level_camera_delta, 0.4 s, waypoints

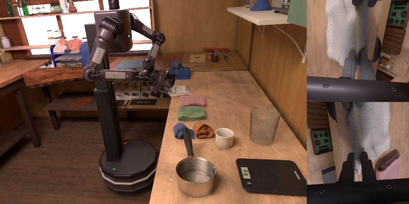R 65 608 1476, 75 66 5, 67 -74 -8, 11. L 77 608 1567, 71 67 -24, -67 74 8, 8. Base. Camera 1514, -3 42 91, 100 7 0

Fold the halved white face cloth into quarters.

R499500500500500498512 L498499500500500499519 B500500500
